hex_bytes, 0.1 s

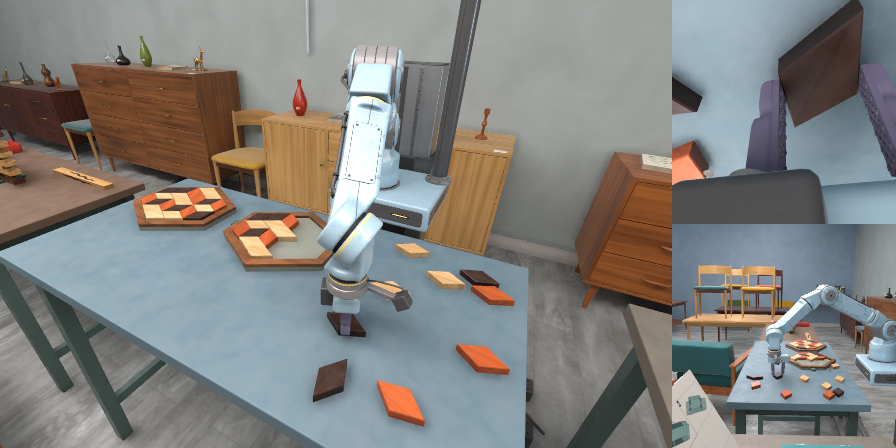R 26 443 423, 0 100 0, 7 0 100, 41. Base. Camera 469, 1 49 87, 100 -2 0

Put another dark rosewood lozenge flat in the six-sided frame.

80C80978D8008017B68E2800800800
